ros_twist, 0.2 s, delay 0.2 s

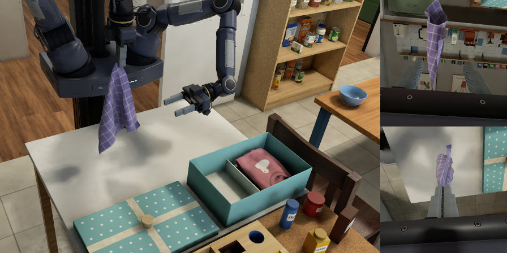R 490 -129 399, -1 -1 -100, 100 -5 -1, 2. L 515 49 207, 0 -99 -14, 100 1 0, 65. Base. Camera 1465 -562 945, -66 48 -58, 53 84 10

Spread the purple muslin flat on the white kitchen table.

right_twist: {linear: {x: 0.000, y: 0.000, z: 0.000}, angular: {x: 0.00, y: 0.00, z: 0.00}}
right_gripper: {position: 0.003}
left_twist: {linear: {x: 0.000, y: 0.002, z: 0.000}, angular: {x: 0.00, y: 0.00, z: 0.00}}
left_gripper: {position: 0.065}
cmd_vel: {linear: {x: 0.000, y: 0.000}, angular: {z: 0.00}}
